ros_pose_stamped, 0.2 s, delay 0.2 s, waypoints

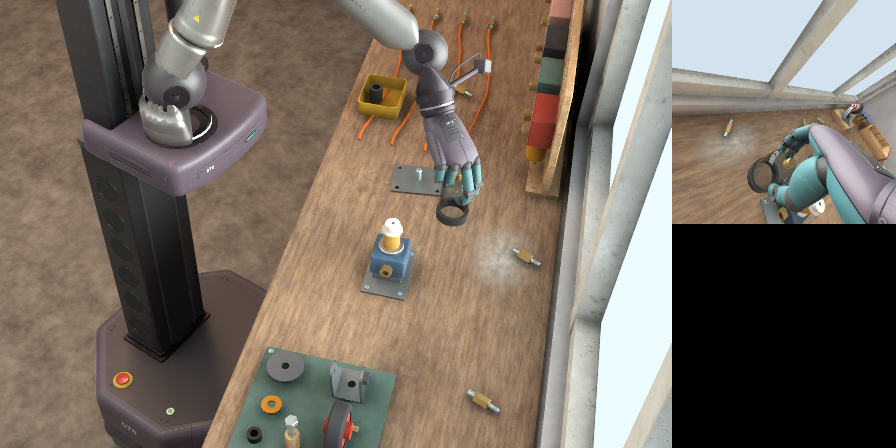R 588 120 164, -1 1 -100, 87 -49 -1, 44, tips 15 18 124, 25 77 125, 6 76 125, -10 40 59, -21 41 53. Base. Camera 1037 -911 1179, -39 58 -71, 82 57 1
pose: {position: {x: 0.5880, y: 0.1196, z: 0.1641}, orientation: {x: -0.863, y: -0.506, z: 0.002, w: 0.005}}
gripper: {position: 0.0436}
thumb: {thumb_x: 0.0145, thumb_y: 0.0177, thumb_z: 0.1244}
index: {index_x: 0.0248, index_y: 0.0769, index_z: 0.1253}
middle: {middle_x: 0.0062, middle_y: 0.0757, middle_z: 0.1245}
ring: {ring_x: -0.0096, ring_y: 0.0402, ring_z: 0.0591}
little: {little_x: -0.0212, little_y: 0.0406, little_z: 0.0535}
base: {forward: 0.0000, left: 0.0000, turn_left: 0.000}

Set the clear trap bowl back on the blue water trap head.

pose: {position: {x: 0.5802, y: 0.1055, z: 0.2252}, orientation: {x: -0.661, y: -0.750, z: 0.002, w: 0.002}}
gripper: {position: 0.0293}
thumb: {thumb_x: 0.0162, thumb_y: 0.0386, thumb_z: 0.1203}
index: {index_x: 0.0228, index_y: 0.0640, index_z: 0.1233}
middle: {middle_x: 0.0062, middle_y: 0.0663, middle_z: 0.1226}
ring: {ring_x: -0.0097, ring_y: 0.0406, ring_z: 0.0579}
little: {little_x: -0.0214, little_y: 0.0417, little_z: 0.0512}
base: {forward: -0.0002, left: 0.0006, turn_left: 0.000}
